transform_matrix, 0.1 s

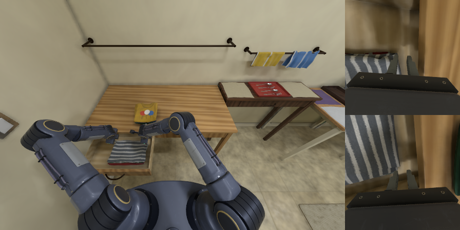R 514 215 785, 31 18 -93, 95 -6 31, 21. L 514 465 783, 31 27 -91, 95 -10 30, 22. Base. Head 0 49. Camera 52 3 1597, 66 0 -75, 0 -100 0
right matrix: 0.002 0.950 0.313 0.514 0.982 -0.060 0.176 0.215 0.186 0.307 -0.933 0.785; gripper: 0.021
left matrix: 0.013 0.950 0.313 0.514 0.957 -0.103 0.272 0.465 0.291 0.296 -0.910 0.783; gripper: 0.022
base: 0.000 0.000 0.000
head: 0.000 0.851

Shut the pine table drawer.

right matrix: 0.003 0.951 0.310 0.510 0.982 -0.061 0.177 0.215 0.187 0.304 -0.934 0.799
left matrix: 0.012 0.950 0.313 0.510 0.965 -0.093 0.246 0.466 0.263 0.299 -0.917 0.798
head: -0.002 0.851
